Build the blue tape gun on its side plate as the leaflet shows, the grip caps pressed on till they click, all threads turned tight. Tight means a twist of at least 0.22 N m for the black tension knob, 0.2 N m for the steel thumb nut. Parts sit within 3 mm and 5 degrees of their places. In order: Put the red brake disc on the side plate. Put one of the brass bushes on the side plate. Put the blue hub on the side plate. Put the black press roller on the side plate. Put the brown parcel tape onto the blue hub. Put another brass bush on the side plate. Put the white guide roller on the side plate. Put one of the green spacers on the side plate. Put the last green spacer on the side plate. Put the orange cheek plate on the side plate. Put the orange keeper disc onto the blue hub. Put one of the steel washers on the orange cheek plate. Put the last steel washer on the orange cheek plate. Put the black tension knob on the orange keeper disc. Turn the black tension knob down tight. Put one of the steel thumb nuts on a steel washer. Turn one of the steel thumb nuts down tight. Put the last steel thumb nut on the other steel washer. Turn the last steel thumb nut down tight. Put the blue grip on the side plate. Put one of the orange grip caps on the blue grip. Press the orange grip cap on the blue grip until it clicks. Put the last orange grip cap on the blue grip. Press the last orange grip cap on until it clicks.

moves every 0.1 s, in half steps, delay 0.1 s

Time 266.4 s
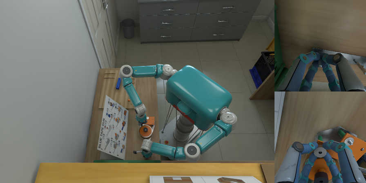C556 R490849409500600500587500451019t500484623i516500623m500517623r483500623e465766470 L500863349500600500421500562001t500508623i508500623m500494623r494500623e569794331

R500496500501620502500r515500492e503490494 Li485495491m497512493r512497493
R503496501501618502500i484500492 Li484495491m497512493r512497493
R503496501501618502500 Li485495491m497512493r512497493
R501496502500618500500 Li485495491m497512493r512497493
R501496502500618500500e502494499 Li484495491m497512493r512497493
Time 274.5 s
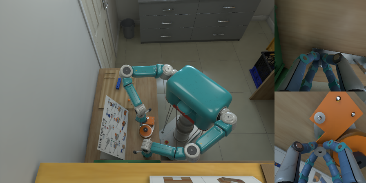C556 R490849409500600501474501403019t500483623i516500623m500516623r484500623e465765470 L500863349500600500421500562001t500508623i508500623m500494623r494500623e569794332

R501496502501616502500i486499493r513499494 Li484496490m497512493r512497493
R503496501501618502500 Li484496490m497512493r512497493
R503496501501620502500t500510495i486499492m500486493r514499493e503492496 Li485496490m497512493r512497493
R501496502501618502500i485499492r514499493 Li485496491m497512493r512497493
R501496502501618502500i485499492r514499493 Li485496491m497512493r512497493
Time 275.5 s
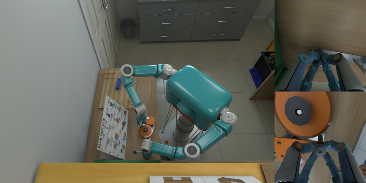C556 R490850409500600501431500573019t500484623i516500623m500516623r484500623e466762469 L500863349500600500421500562001t500508623i508500623m500494623r494500623e569793332

Rt500511495i484499492r515499492 Li484496490m497512493r512497493
R501496502500500500500 Li484496490m497512493r512497493
Rt500508496i488499494m500489494r512499494 Li484496491m497512493r512497493
R503496501500494500500t500503498i496500498m500496498r504500498 Li484496491m497512493r512497493
R503496501500482500500t500499500i501500500m500501500r499500500 Li484496491m497512493r512497493
R503496501500442500500t500498500i502500500m500502500r498500500 Li484496490m497512493r512497493
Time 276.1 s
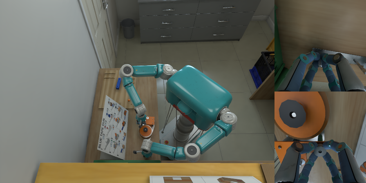C556 R490849409500600500434500575020t500483623i517500623m500516623r484500623e466762469 L500863349500600500421500562001t500508623i508500623m500494623r494500623e569793332

R500496500500402500500t500497500i503500500m500503500r497500500 Li484496490m497512493r512497493
R501496502499386498500t500496500i503500500m500503500r496500500e500504500 Li484496490m497512493r512497493
R501498502499382498500i503500500m500503500 Li484496490m497512493r512497493
R501498502499380498500i503500500m500503500r497500500 Li484496490m497512493r512497493
R501498502500380500500e498506501 Li484496490m497512493r512497493
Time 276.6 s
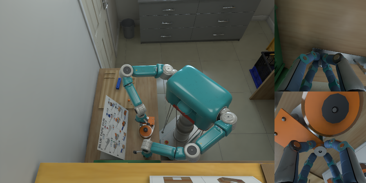C556 R490849409500600500400500501028t500478623i521500623m500520623r479500623e466763470 L500863349500600500421500562001t500508623i508500623m500494623r494500623e569794332

R502498499500380500500 Li484496490m497512493r512497493
R502496499500378500500 Li484496490m497512493r512497493
R501496502499378498500e500504500 Li484496490m497512493r512497493
R501498502499382498500 Li484496490m497512493r512497493
R503498501499382498500 Li484496490m497512493r512497493
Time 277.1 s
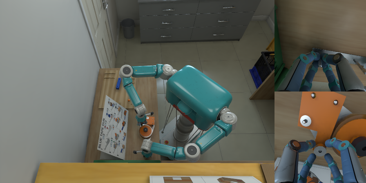C556 R490849409500600500456500410031t500478623i523500623m500522623r478500623e465765470 L500863349500600500421500562001t500508623i508500623m500494623r494500623e569793332

R501498502500380500500e500502500 Li484496490m497512493r512497493
R501496502500380500500 Li484496490m497512493r512497493
R503496501499380498500 Li484496490m497512493r512497493
R503498501499380498500e498504501 Li484496490m497512493r512497493
R501498502500380500500 Li484496490m497512493r512497493
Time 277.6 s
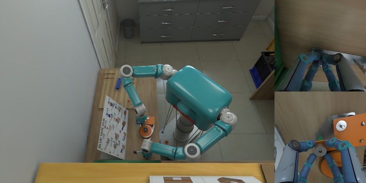C556 R490849409500600500560500420031t500478623i523500623m500522623r478500623e465766471 L500863349500600500421500562001t500508623i508500623m500494623r494500623e569794331

R503496501500380500500 Li484496490m497512493r512497493
R503498501499378498500e500502500 Li484496490m497512493r512497493
R501498502499378498500 Li484496490m497512493r512497493
R500496500499380498500 Li484496490m497512493r512497493
R501496502499382498500 Li484496490m497512493r512497493
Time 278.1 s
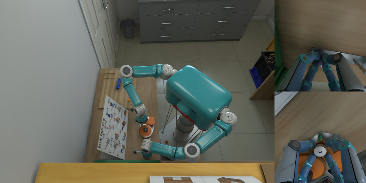C556 R490849409500600500598500520031t500478623i523500623m500522623r477500623e465767471 L500863349500600500421500562001t500508623i508500623m500494623r494500623e569794332

R501498502499380498500e500502500 Li484496490m497512493r512497493
R501498502498378501500 Li484496490m497512493r512497493
R502496499498380501500 Li484496490m497512493r512497493
R503496501499380498500e500500500 Li484496490m497512493r512497493
R501498502499388498500 Li484496490m497512493r512497493
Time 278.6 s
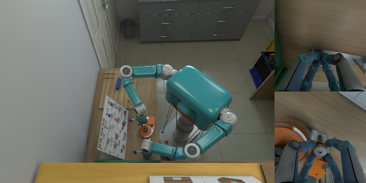C556 R490849409500600500525500597031t500478623i523500623m500522623r477500623e464768471 L500863349500600500421500562001t500508623i508500623m500494623r494500623e569794331

R501498502500428500500 Li484496490m497512493r512497493
Li484496490m497512493r512497493
R503496501500496500500 Li484496490m497512493r512497493
Li484496490m497512493r512497493
Li484496490m497512493r512497493
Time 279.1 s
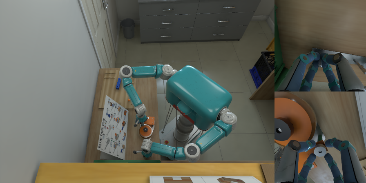C556 R490849409500600500472500596031t500478623i523500623m500522623r477500623e464769471 L500863349500600500421500562001t500508623i508500623m500494623r494500623e569794331

Rt500504500i495500500m500496500r504500500 Li484496490m497512493r512497493
R500498500500504500500i494500500m500495500r505500500 Li484496490m497512493r512497493
R500498500500508500500t500505500m500495500r505500500 Li484496490m497512493r512497493
R501498502500518500500t500505500i494500499m500495500r505500500 Li484496490m497512493r512497493
R501498502500534500500m500499500 Li484496490m497512493r512497493
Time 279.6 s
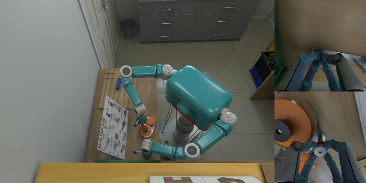C556 R490849409500600500476500597023t500482623i518500624m500519624r481500624e464769471 L500863349500600500421500562001t500508623i508500623m500494623r494500623e569794331

R501498502501568502500t500502499i494500498m500495498r505500498 Li484496490m497512493r512497493
R501498502501600502500t500506496i489500494m500488494r511500494e501496497 Li484496490m497512493r512497493
R503498501501616502500t500510494i483500491m500483491r517500491 Li484496490m497512493r512497493
R503496501499618503500 Li484496490m497512493r512497493
R503496501499618503500e502492499 Li484496490m497512493r512497493
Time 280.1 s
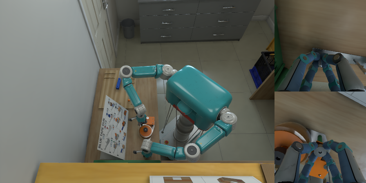C556 R490850409500600501552499585019t500484622i516500623m500516623r484500623e464768471 L500863349500600500421500562001t500508623i508500623m500494623r494500623e569794332

R501496502500618500500 Li484496490m497512493r512497493
R503494501500618500500 Li484496490m497512493r512497493
R501496502501618502500 Li484496490m497512493r512497493
R502496499501618502500e502492495 Li484496490m497512493r512497493
R502496499501620502500 Li484496490m497512493r512497493
